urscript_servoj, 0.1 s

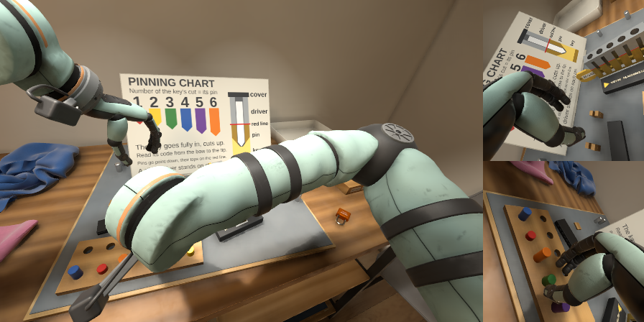R joints 117 41 -75 120 94 -91 105, 460 62 50, 0 0 -100, 85 52 0, 28, tips 13 19 104, 18 60 105, 4 60 105. L joints 108 57 -51 98 117 -94 50, 575 62 178, 3 -1 -100, -70 72 -2, 36, tips 13 -15 105, 18 -64 105, 3 -64 106. Torso joints 109. Base. Head -16 17. Camera 258 -25 373, 78 -26 -57, -26 -96 9
servoj([2.0470, 0.7161, -1.3158, 2.0870, 1.6323, -1.5856, 1.8378]) # right
rq_move(167) # right
set_thumb([0.013, 0.019, 0.104]) # right
set_index([0.018, 0.060, 0.105]) # right
set_middle([0.004, 0.060, 0.105]) # right
servoj([1.8892, 0.9978, -0.8867, 1.7072, 2.0360, -1.6381, 0.8702]) # left
rq_move(140) # left
set_thumb([0.013, -0.015, 0.105]) # left
set_index([0.018, -0.064, 0.105]) # left
set_middle([0.003, -0.064, 0.106]) # left
set_torso([0.109])
set_base([0.000, 0.000, 0.0000])
set_head([-0.2745, 0.2901])

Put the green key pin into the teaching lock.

servoj([2.0170, 0.7100, -1.3241, 2.0954, 1.5878, -1.5715, 1.8388]) # right
rq_move(166) # right
set_thumb([0.012, 0.019, 0.104]) # right
set_middle([0.004, 0.059, 0.105]) # right
set_thumb([0.013, -0.014, 0.105]) # left
set_index([0.017, -0.064, 0.105]) # left
set_middle([0.003, -0.063, 0.105]) # left
set_base([0.000, 0.000, -0.0002])
